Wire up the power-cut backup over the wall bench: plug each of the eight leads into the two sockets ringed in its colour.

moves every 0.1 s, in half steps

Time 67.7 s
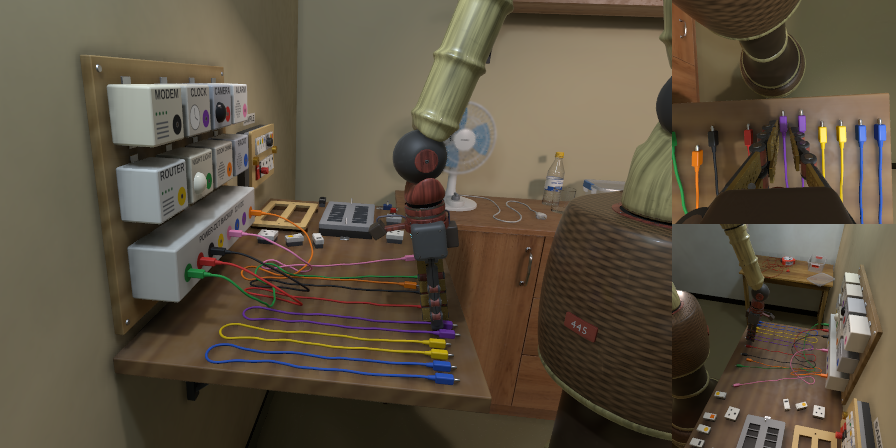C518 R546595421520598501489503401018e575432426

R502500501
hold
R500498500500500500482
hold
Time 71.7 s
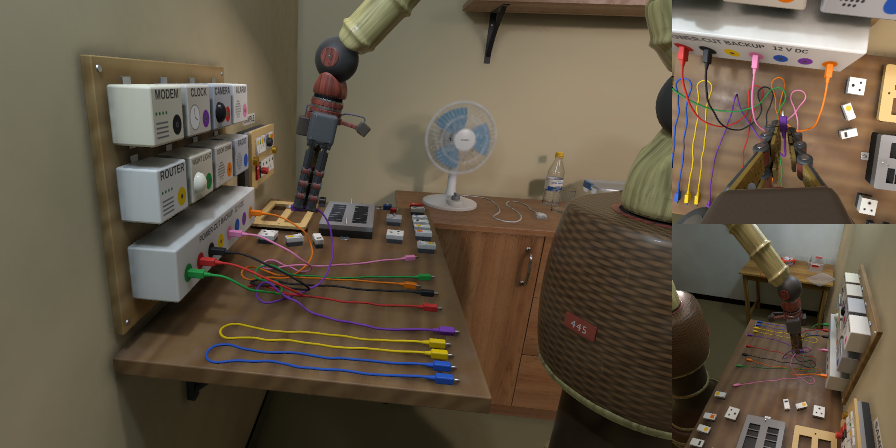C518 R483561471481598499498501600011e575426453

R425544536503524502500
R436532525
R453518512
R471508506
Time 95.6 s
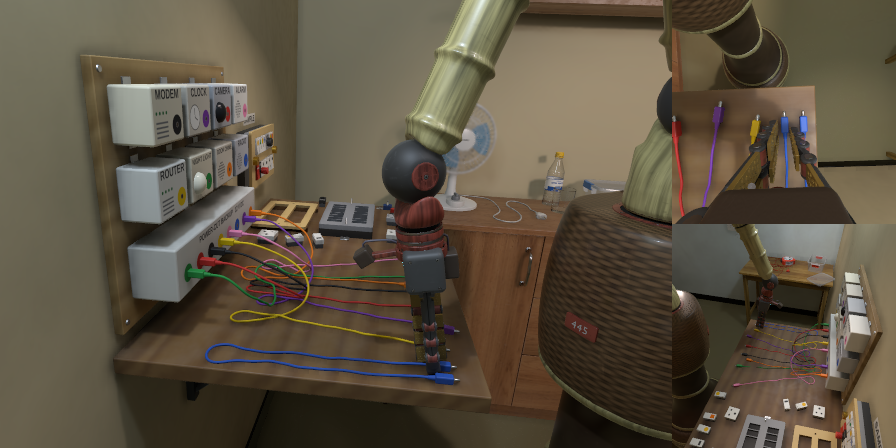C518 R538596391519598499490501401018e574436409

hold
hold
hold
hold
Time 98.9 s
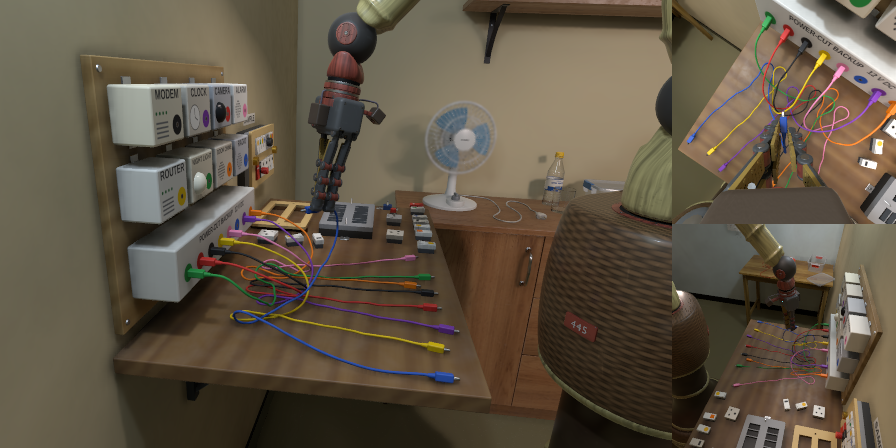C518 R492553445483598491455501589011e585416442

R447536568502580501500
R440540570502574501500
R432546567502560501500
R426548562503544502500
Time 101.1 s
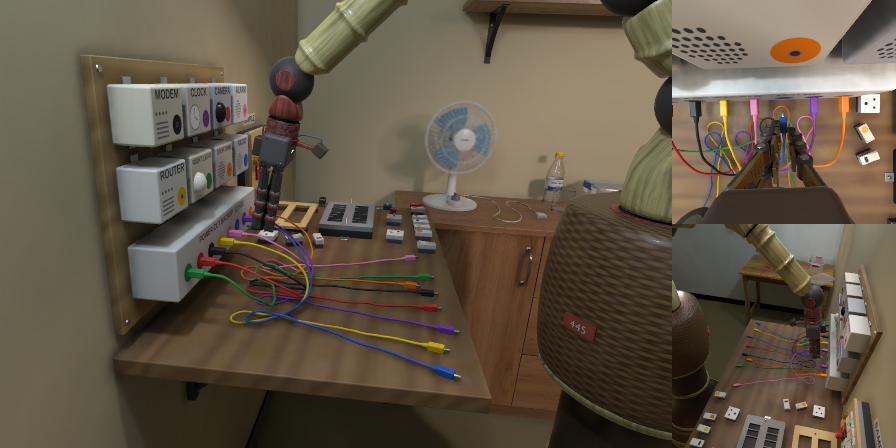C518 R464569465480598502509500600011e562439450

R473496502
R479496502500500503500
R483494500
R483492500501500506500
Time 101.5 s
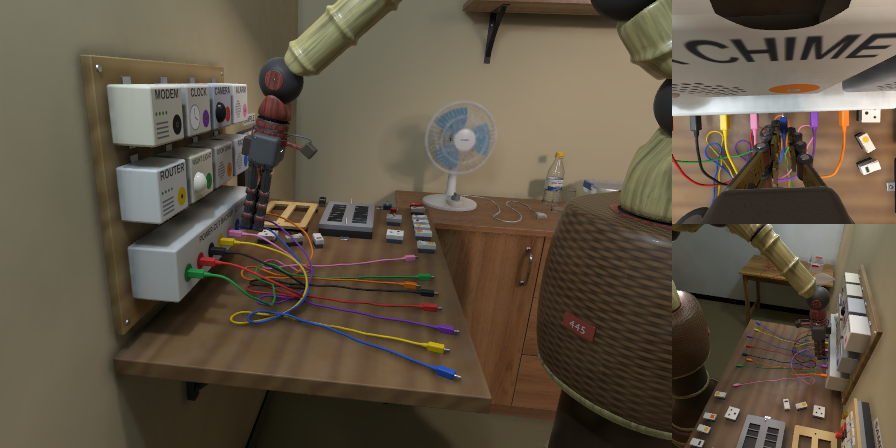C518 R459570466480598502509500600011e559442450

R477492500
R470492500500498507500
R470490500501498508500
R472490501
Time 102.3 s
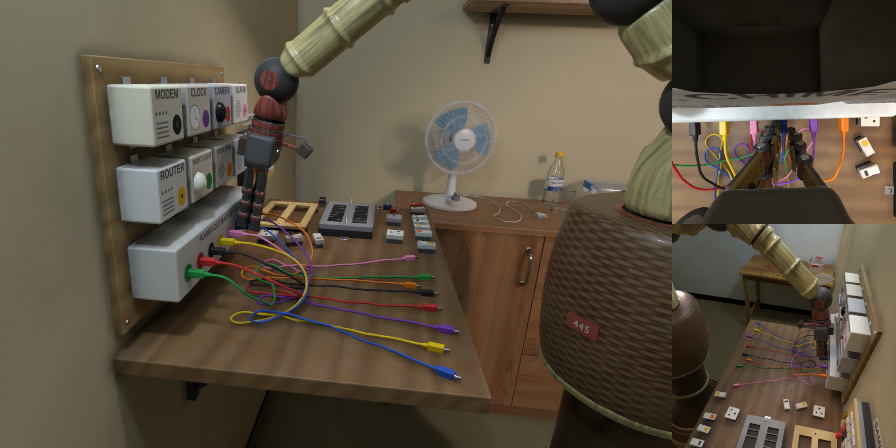C518 R457570466480598502509500600011e557445450

R500492497
R504494495499500502500
R505494496
hold
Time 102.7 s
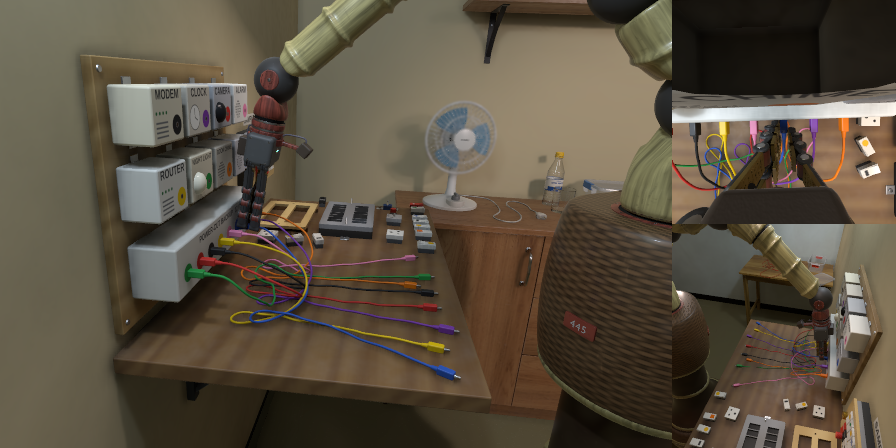C518 R457570466480598502509500600011e558443450

hold
R504494495500500500510
R504494495500500500507
hold
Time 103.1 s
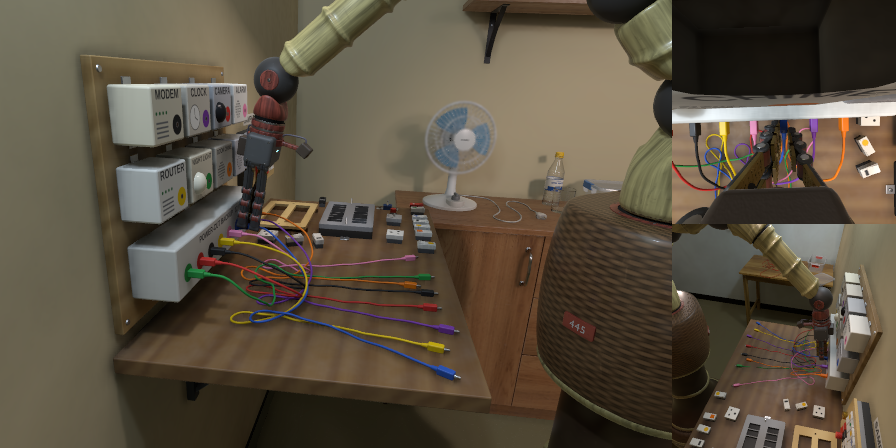C518 R457570466480598502509500600011e558443450

hold
hold
R504494498
hold
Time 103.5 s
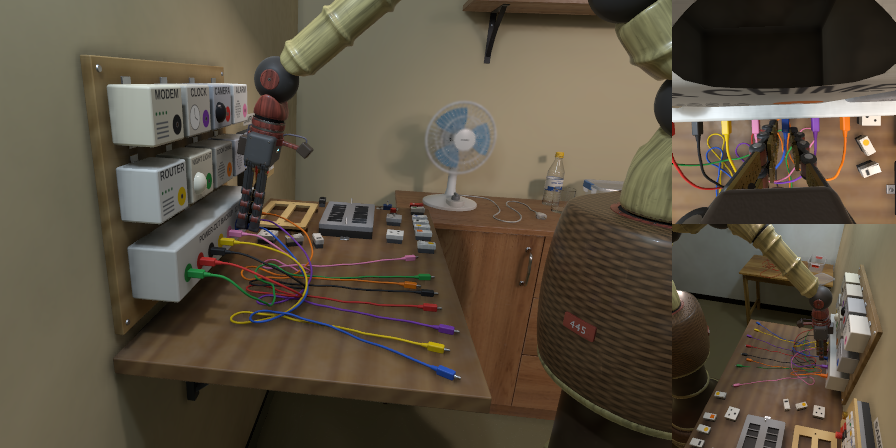C518 R458569465480598502509500600018e558443450

hold
hold
hold
hold
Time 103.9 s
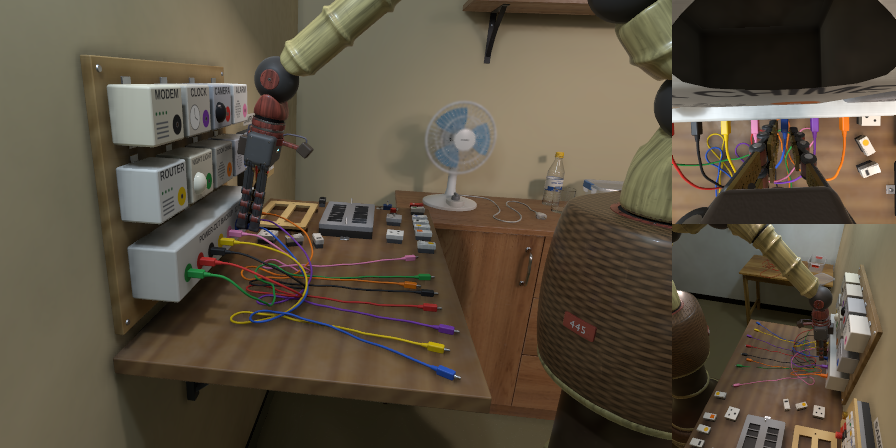C518 R458569466480598501509500600018e558443450

R508478499
R517460498500498500500
R532440494500486500500
R551436488500472500500
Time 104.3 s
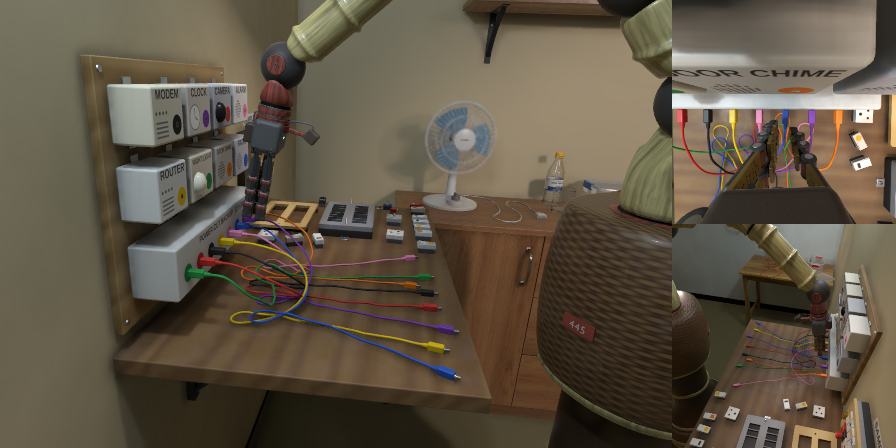C518 R462561465480598500503500600018e562437450

R566444482500450500500
R574460475500432500500
R575478466500420497500
R573488462500418497500
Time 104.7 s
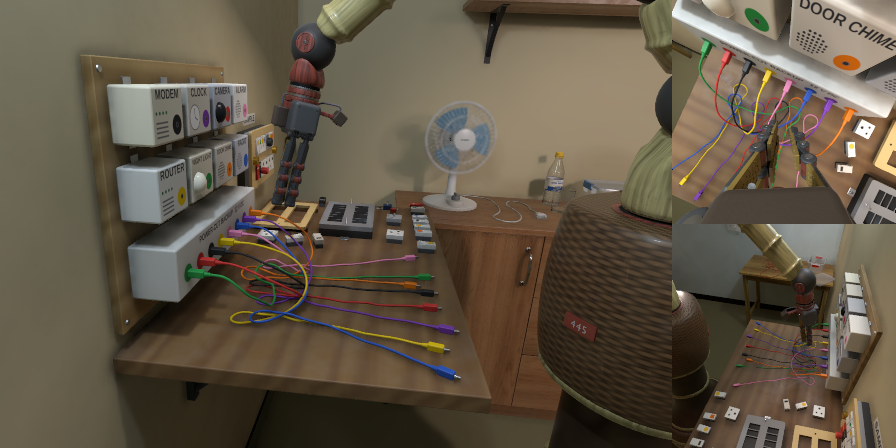C518 R476554460482598491456500590018e572426449

R574496455500418497500
R576500449498418499500
R575504444498420499500
R577508440498422499500
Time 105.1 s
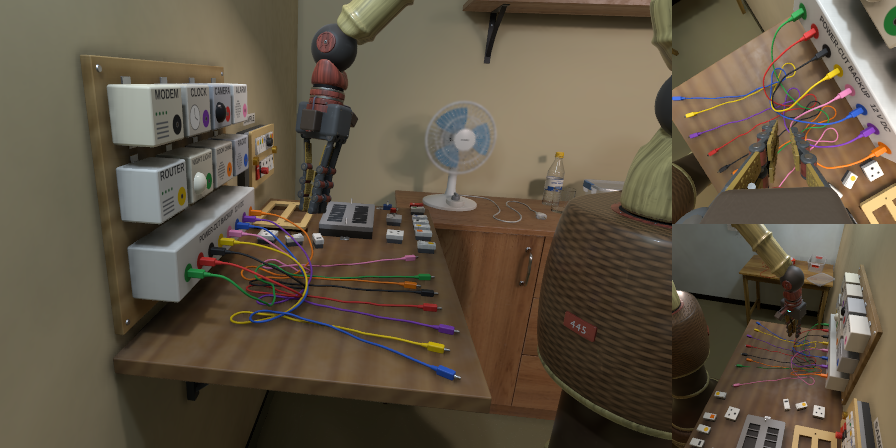C518 R491555449489598483414500551018e579422447

R575512436500422497500
R574514431501424498500
R574518425500426500500
R575522424498428499500
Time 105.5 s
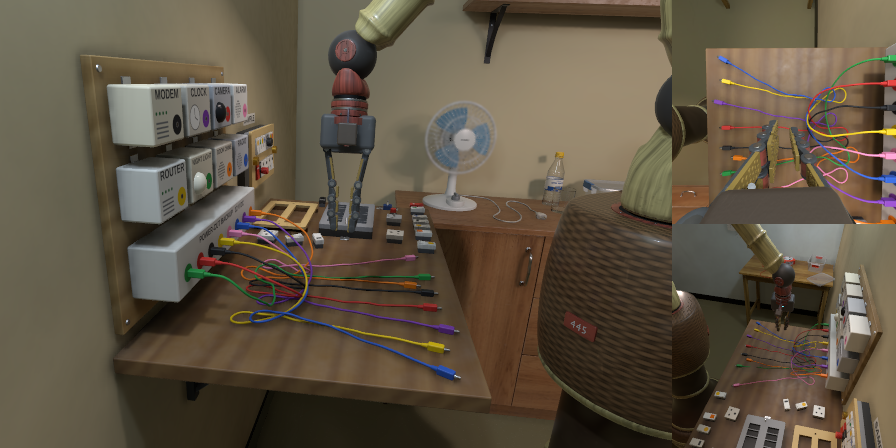C518 R506559435499598481400499500018e582420442

R573524420498430499500
R571528416498434499500
R570532413500436500500
R569536412500440500500
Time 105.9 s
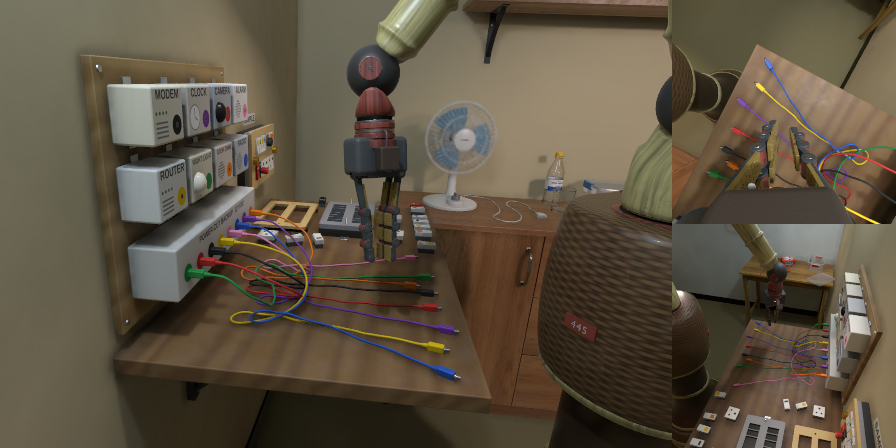C518 R518565419508598483409500459018e584420433

R567538408498444499500
R565542406498448499500
R562548411498454499500
R558552419498462499500
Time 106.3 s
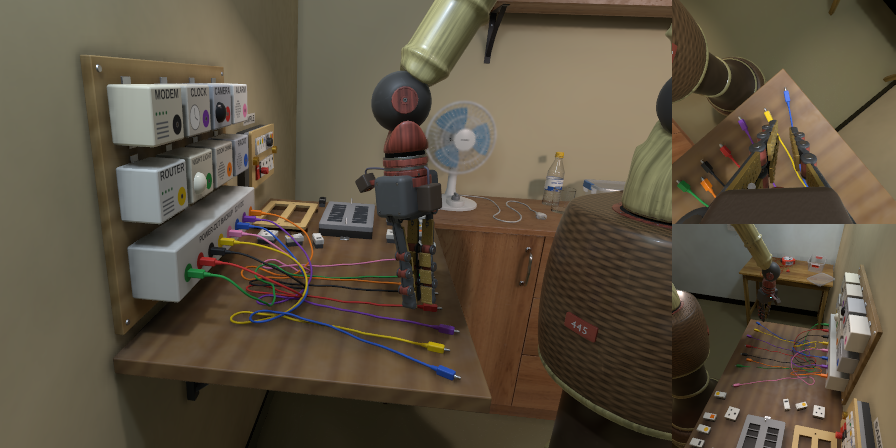C518 R533576398515598488434501425018e583423422

R550550437497474500500
R541546456499484502500
R529536474499492502500
R520526490
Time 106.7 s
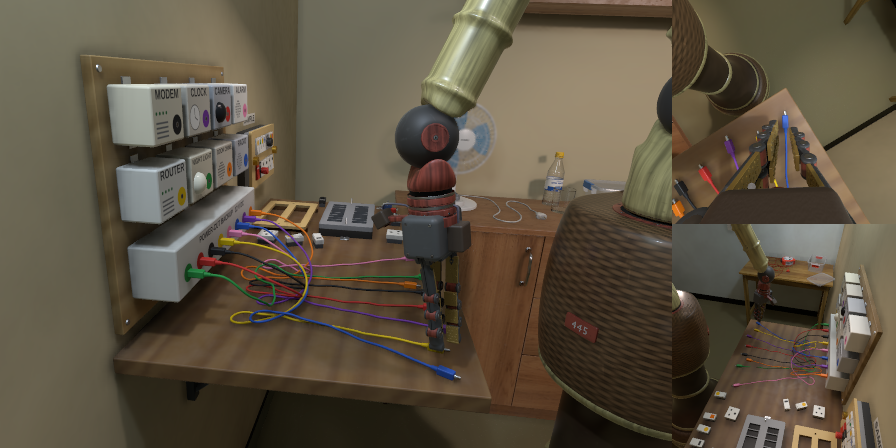C518 R540586389515598490443501418018e582427414

R510512497
R503502502
hold
hold
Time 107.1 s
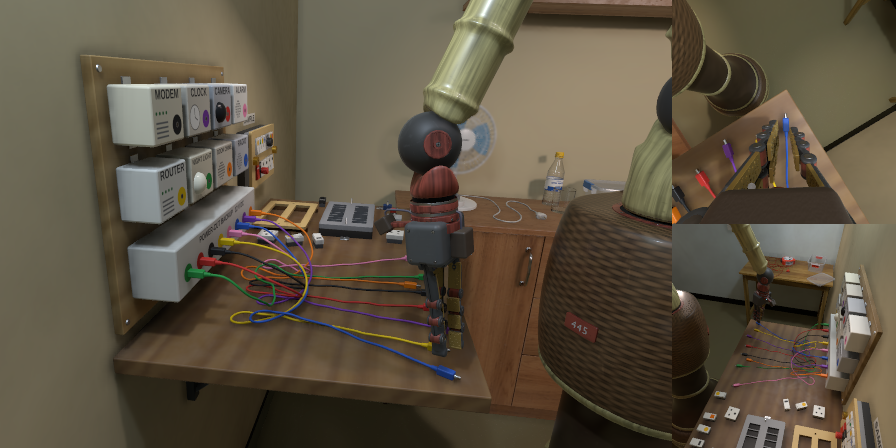C518 R541587389515598489442500418018e581429413

hold
hold
hold
R500498503
R499498504
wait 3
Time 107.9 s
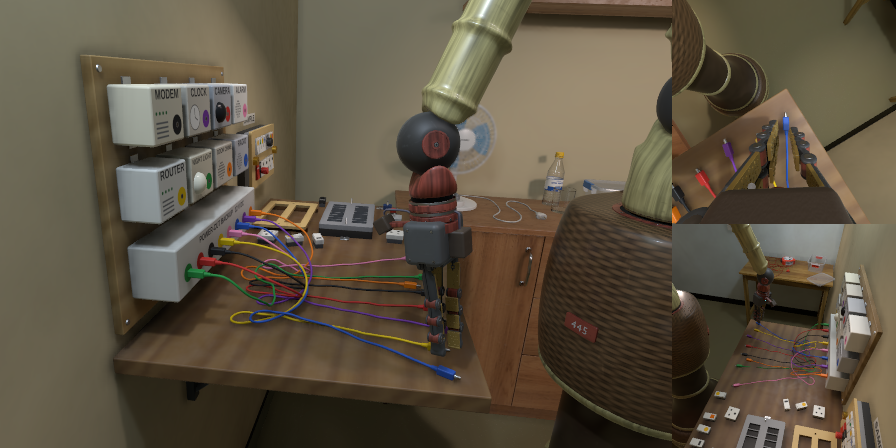C518 R541587389515598489442500418018e581429413

R499502502498500499500
R496508502
R496516502
R497520500
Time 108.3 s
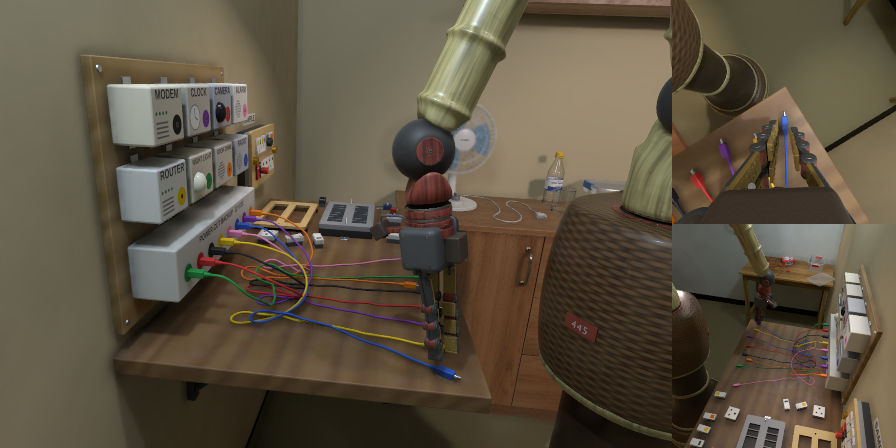C518 R540590389516598489442500418018e579431413

R499524502
R502526501
R502522501
R502516501
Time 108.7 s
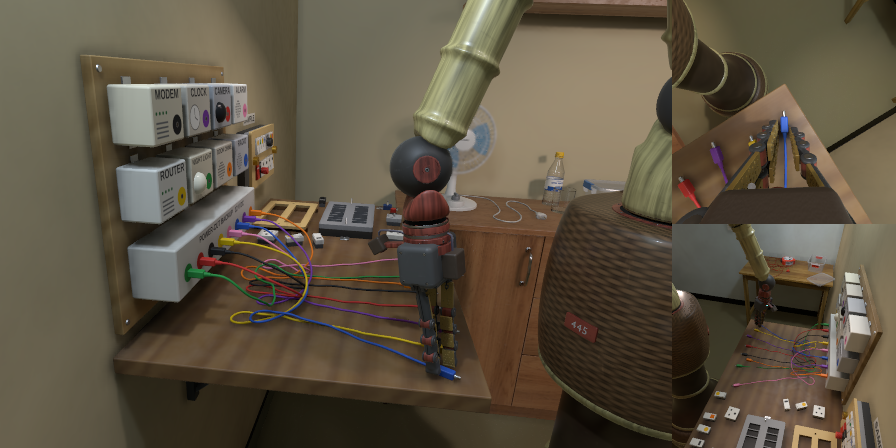C518 R540595389516598489442500418018e576435412

hold
hold
R502500501498500499482
hold
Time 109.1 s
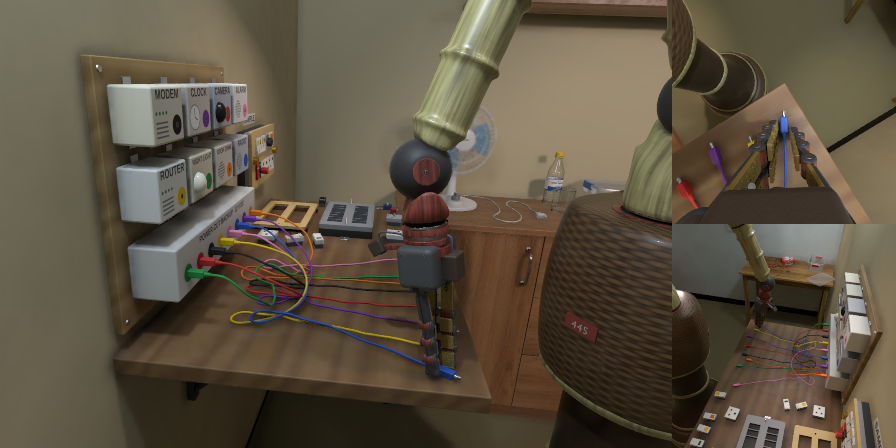C518 R540595389516598489442500418018e576435412

hold
hold
hold
hold
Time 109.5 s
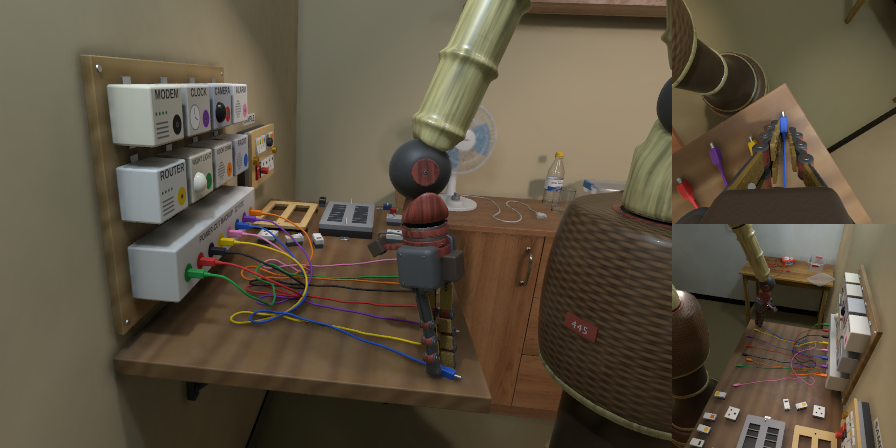C518 R540596389516598489442500419012e575435412

hold
hold
hold
hold
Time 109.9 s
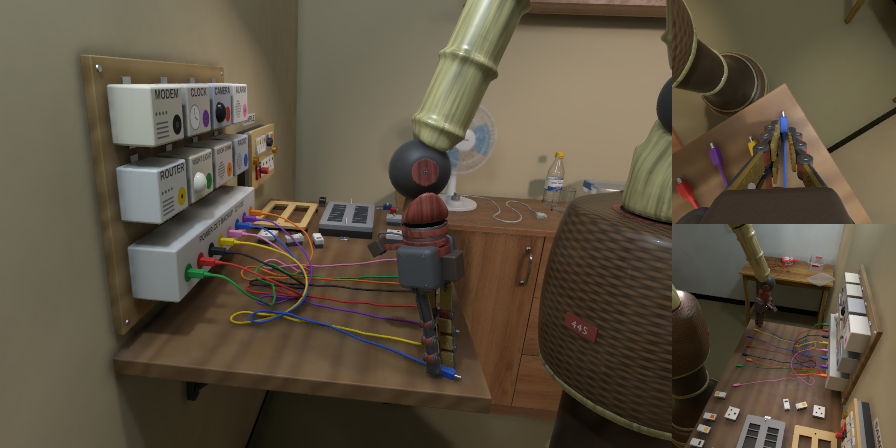C518 R540596389517598489442500418011e575435412

hold
hold
R499480502
R498458503
R494426508
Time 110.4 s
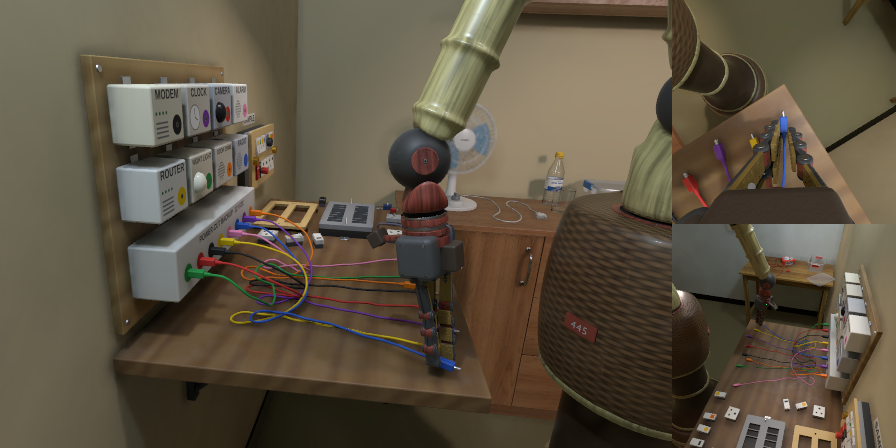C518 R539591389516598488442500419011e577433413

R491404516500502500500
R477384530500508500500
R463376542500516500500
R452382557501532498500
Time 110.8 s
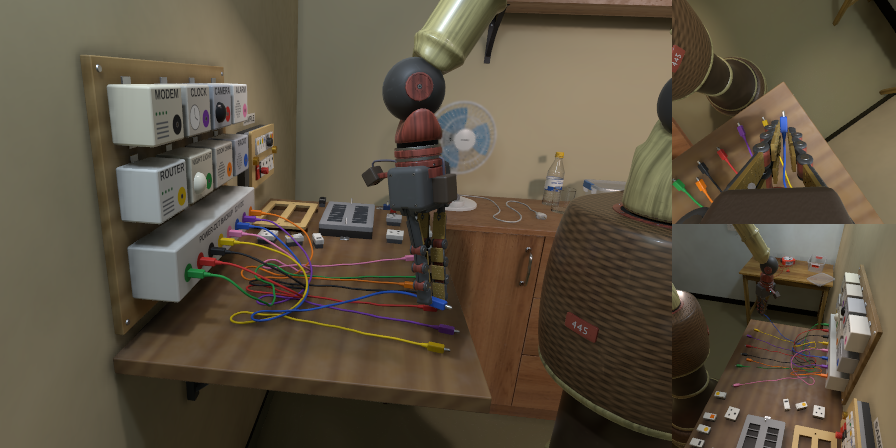C518 R535570394514598487437499422011e588420420

R447392568501548498500
R444408575501564498500
R443420580501572498500
R448434583503576500500
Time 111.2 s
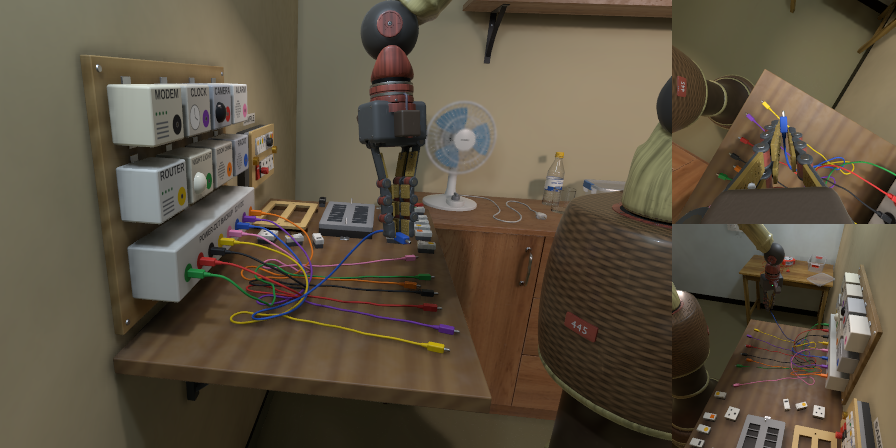C518 R522549411508598481408500460011e594412429

R449442584503576500500
R451452586503578500500
R450460587503580500500
R451466588502580501500
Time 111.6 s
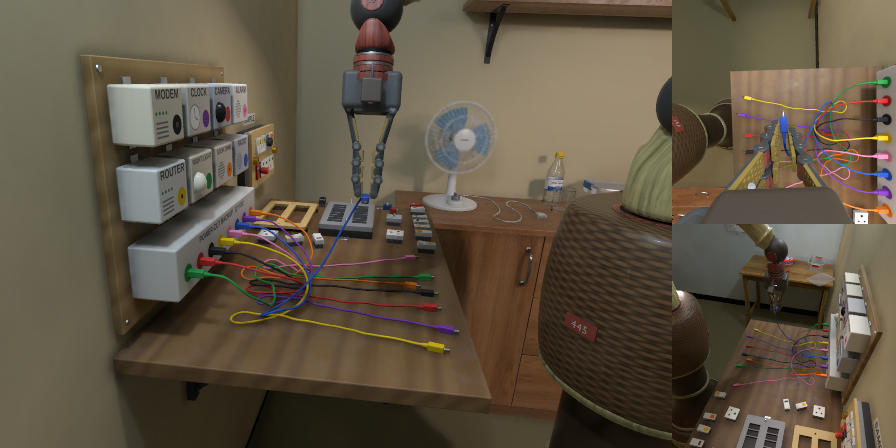C518 R511540429497598480401501516011e597409437

R453470590502580501500
R454476591503580500500
R453480592503580500500
R452484594503580500500
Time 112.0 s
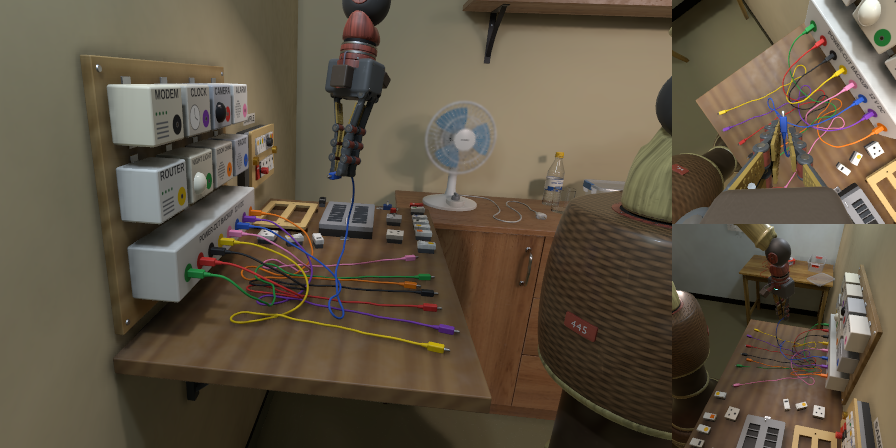C518 R501536449488598485426501567011e596409443

R452486597503580500500
R451492598504578501500
R449496602504576501500
R442500604502572501500
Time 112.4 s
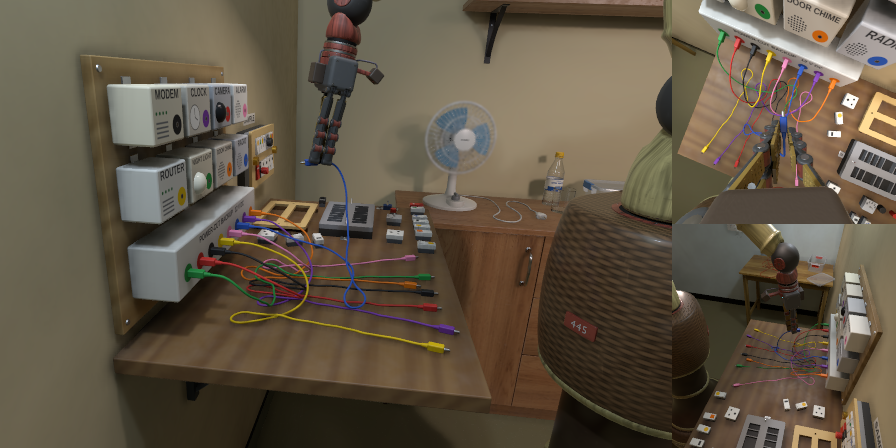C518 R490535470483598494472501596011e591413449

R438504606502568501500
R429510602502554501500
R426516589502540501500
R427516568503522502500
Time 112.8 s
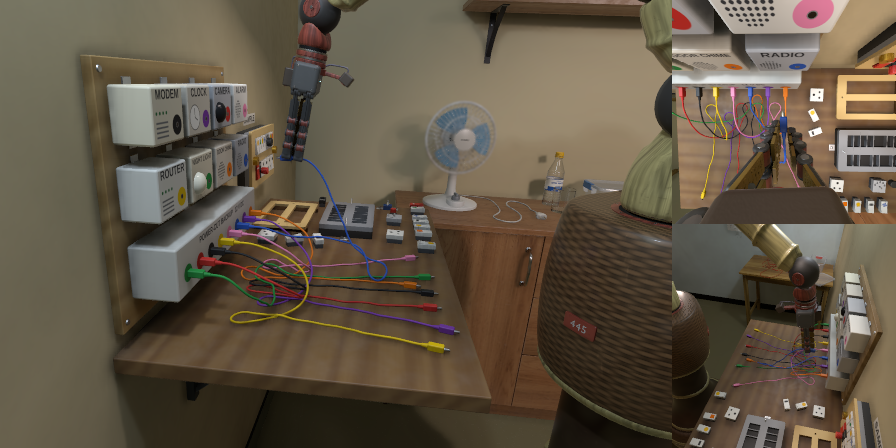C518 R475538490482598500508502600011e579422458

R434516545503508502500
R449508522
R467504508502500501500
R483498500
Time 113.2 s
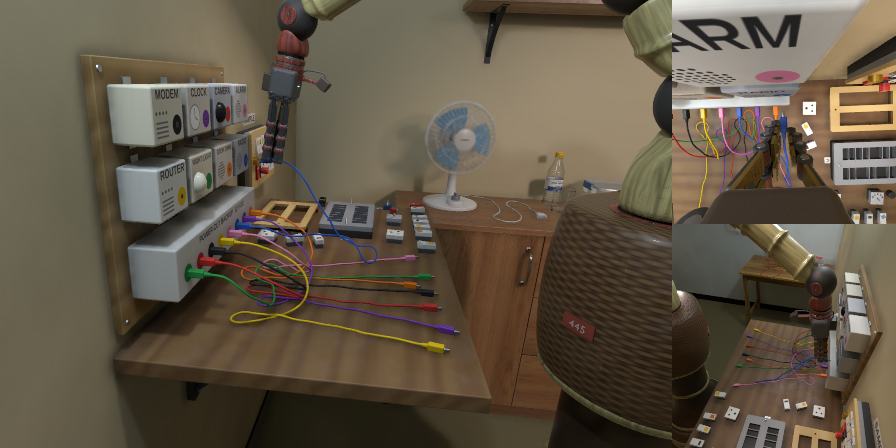C518 R465540495482598501510500600011e570431462

hold
hold
hold
hold
hold
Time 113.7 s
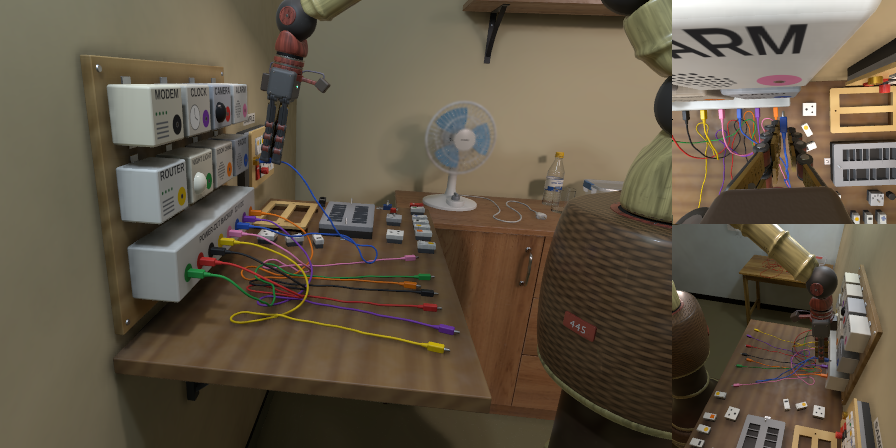C518 R464540495482598502509500600011e569431462

hold
hold
R505496496
R506496495
hold
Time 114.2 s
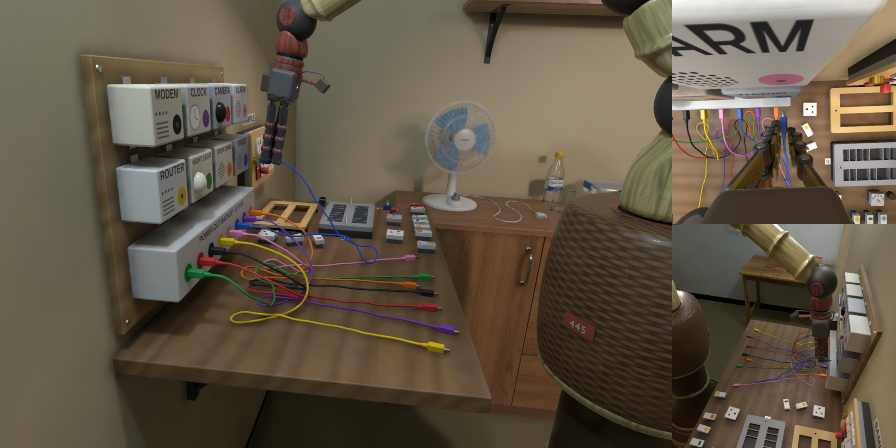C518 R465540495482598501509500600011e569431462

hold
hold
R487496500
R473496502501500498500
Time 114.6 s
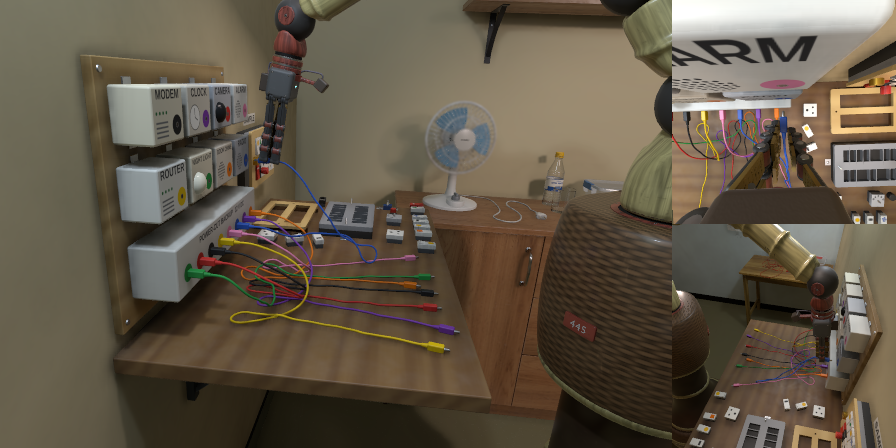C518 R463540495482598502509500600011e569432462

R472496504
R479496502
R484494501499500504500
R486494499
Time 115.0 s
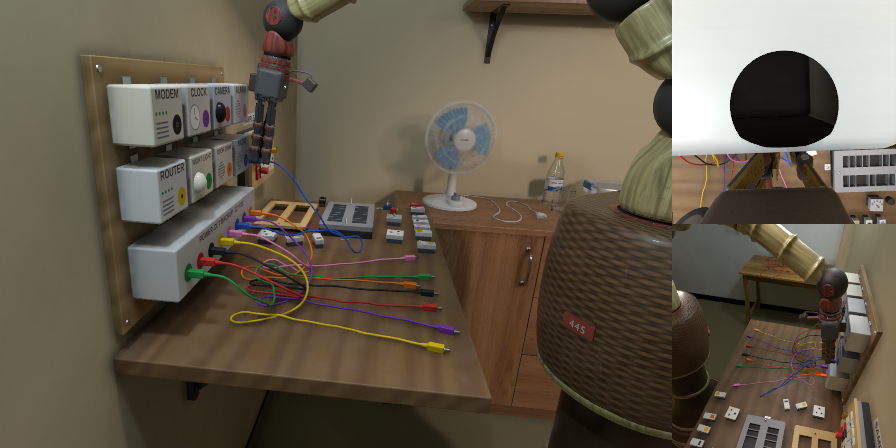C518 R458541495482598501509500600011e565436463

R480492500501500506500
R474492501502500507500
R472492501
R474490501500500507500
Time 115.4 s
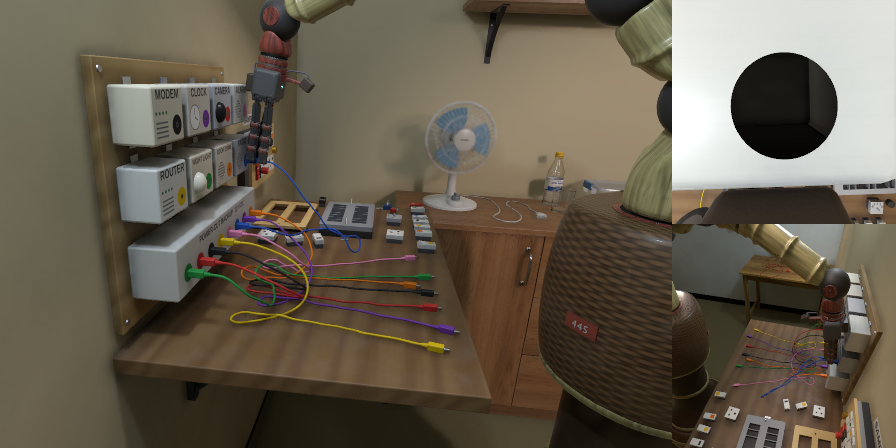C518 R457541496482598502509500600011e563439463

R472490501
R474490501501500508500
R486492499502500507500
R497492498502500504500
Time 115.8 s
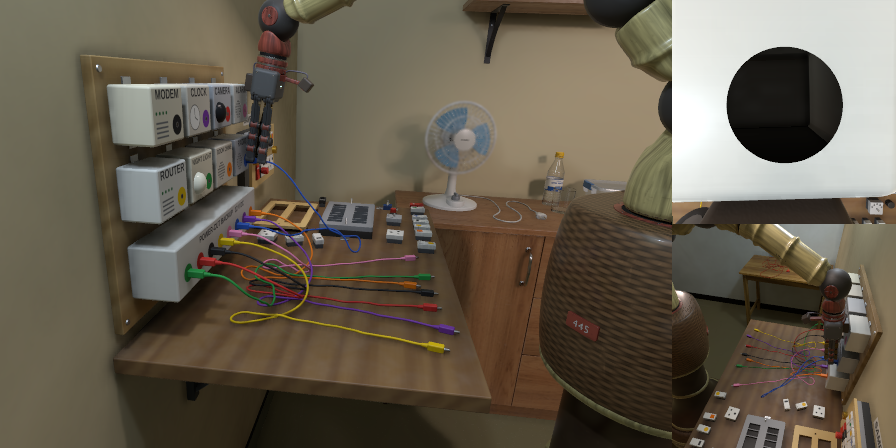C518 R456541496483598501509500600011e562440463

R504494498500502503500
R508494496
R510494497500500500500
hold
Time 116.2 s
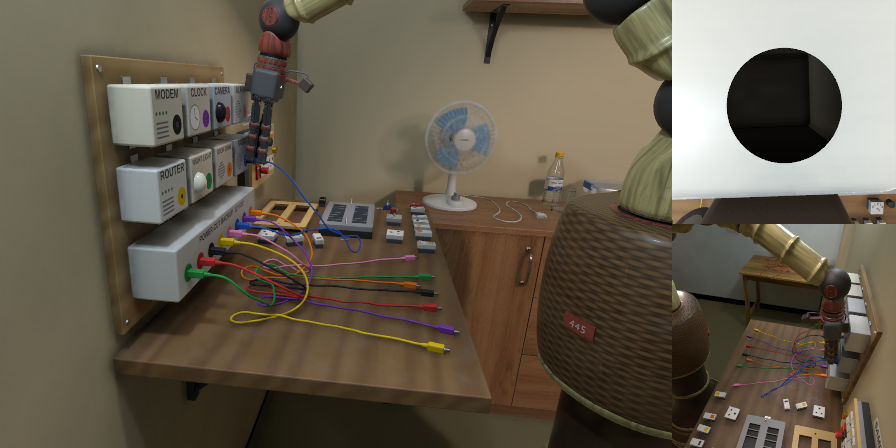C518 R456541496483598502509500600011e563438463

hold
R508494496500500500510
R508494496500500500507
hold
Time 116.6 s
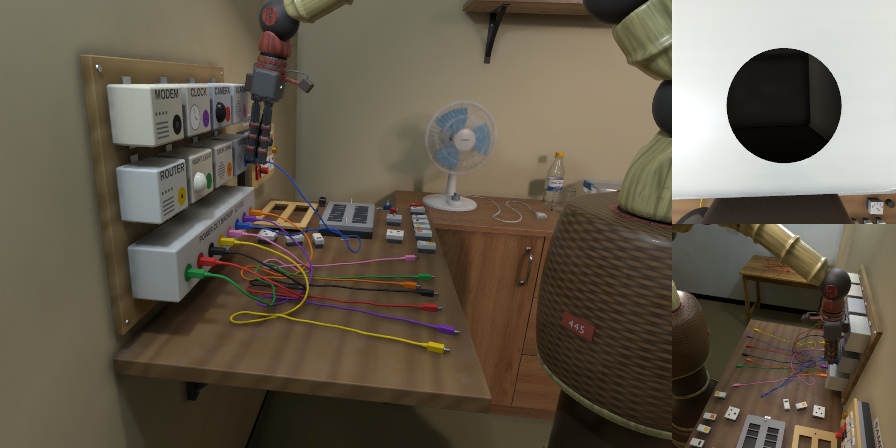C518 R456541496482598502509500600011e564437463

hold
hold
hold
hold
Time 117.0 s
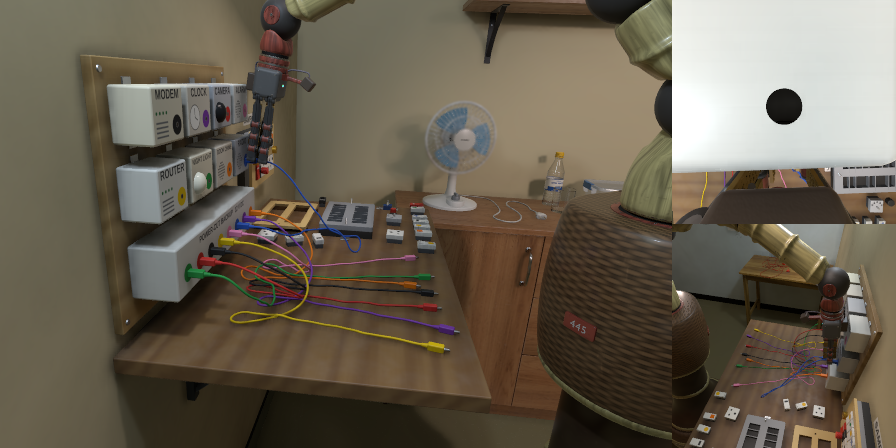C518 R457540495483598502509500600018e564437463

hold
hold
hold
hold
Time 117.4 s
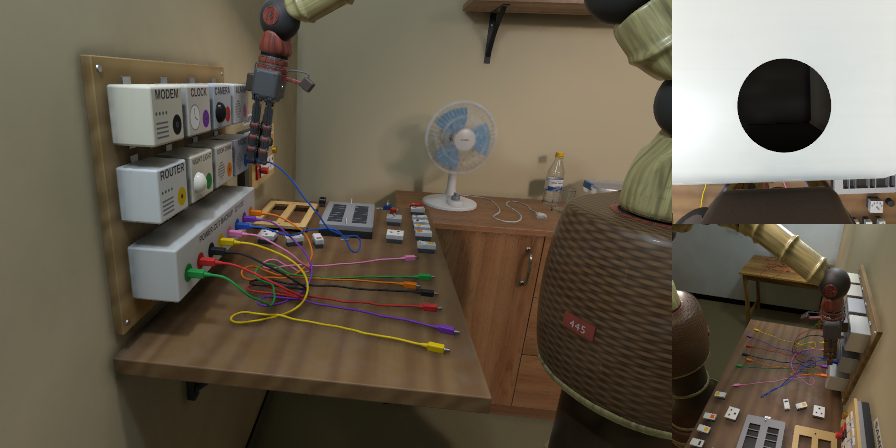C518 R457540495483598502509500600018e564437463

hold
R508478499
R517458498500502500500
R535438496500518500500
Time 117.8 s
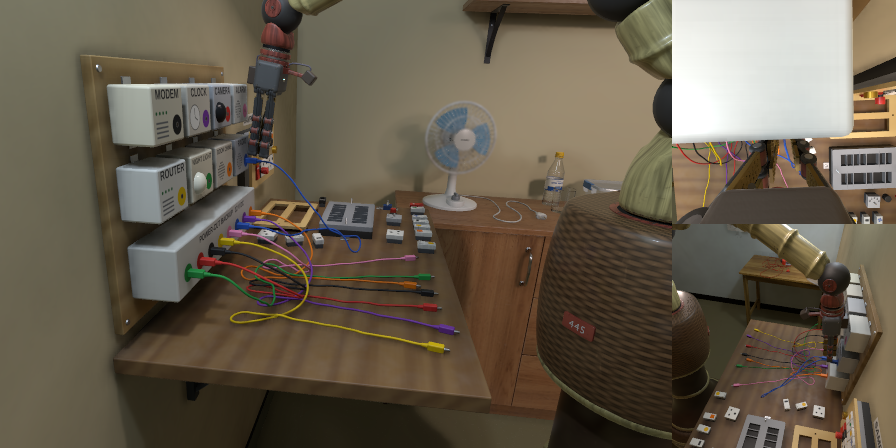C518 R458537495483598502510500600018e566435462

R556436492500536500500
R567448490500558500500
R573470490500576500500
R572490487500586500500
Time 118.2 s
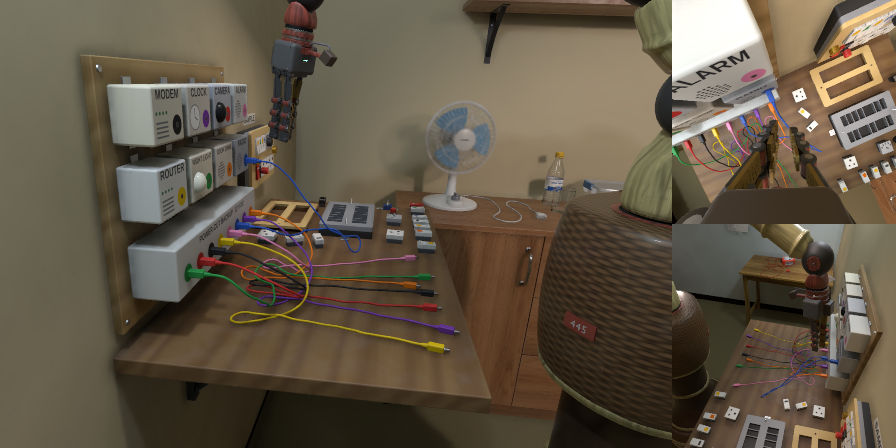C518 R472527494484598509553501585018e576423458

R570500487500588500500
R571508486501588498500
R574512485501586498500
R576518482501586498500
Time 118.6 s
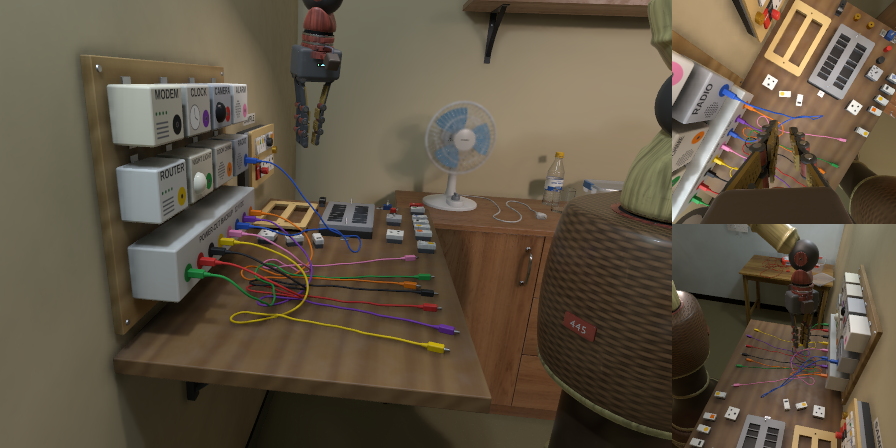C518 R487530491493598517592500538018e583417454

R577524480500586500500
R578530479500586500500
R578536479501586498500
R580542477501584498500
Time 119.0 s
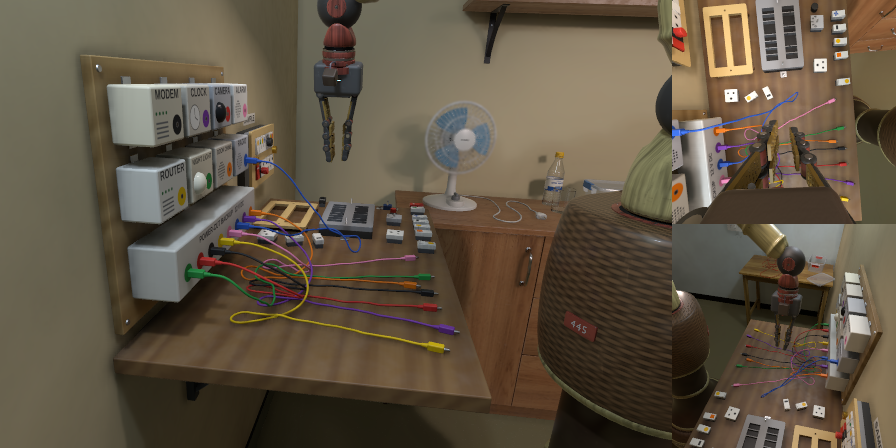C518 R502537486504598518597500478018e587415451

R581548476500582500500
R582552474500582500500
R582558471501580498500
R580564470501578498500
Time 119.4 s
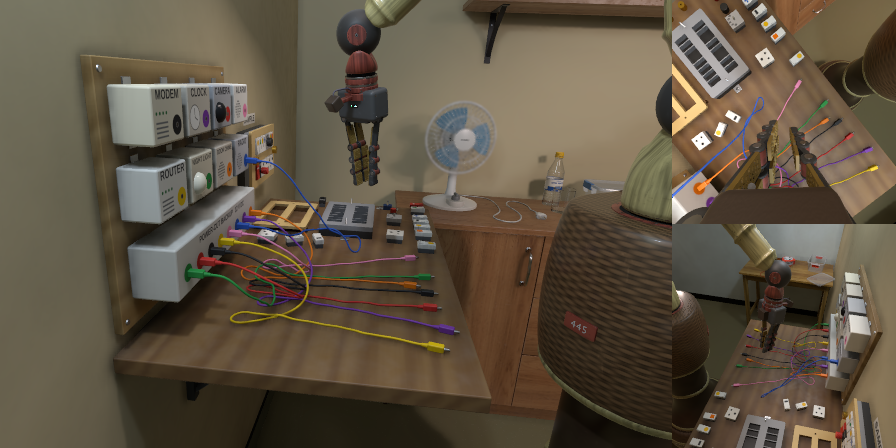C518 R519550481514598513570500428018e589416451

R581572468500576500500
R580576470500572500500
R581584468500566500500
R578588469500558500500
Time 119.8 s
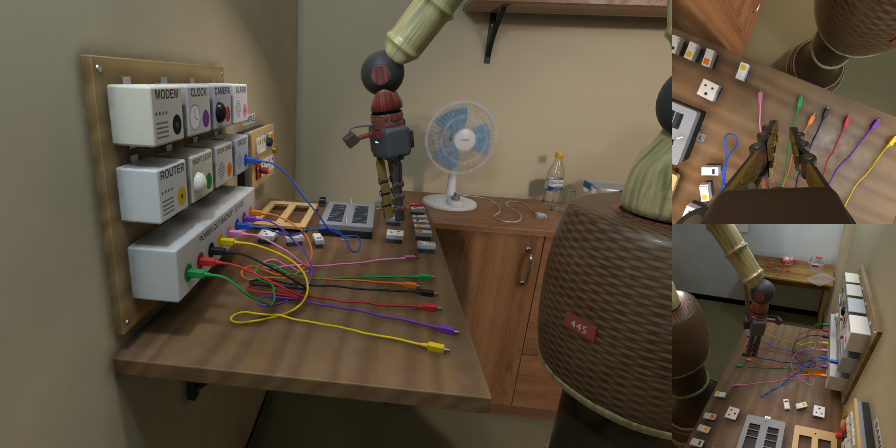C518 R535567475518598505526500404018e588419452

R573590470500550500500
R561580476500536500500
R549568482500522500500
R533548490500510500500
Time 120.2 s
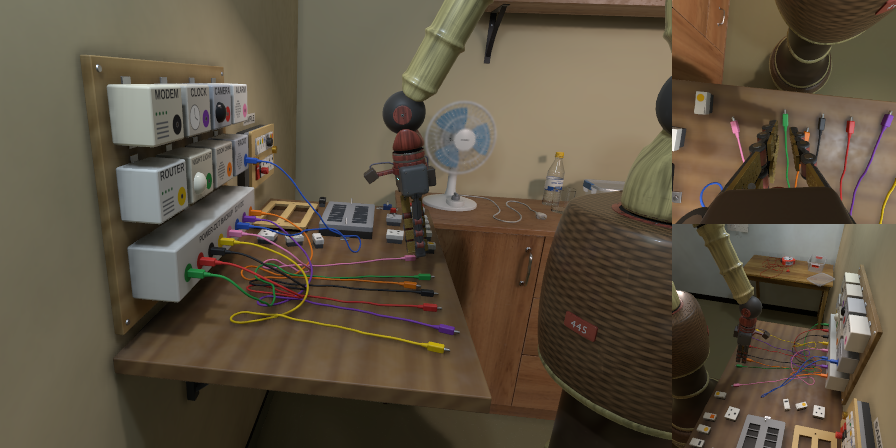C518 R546584470519598500503500400018e585425454

R522532494
R512514497
hold
hold
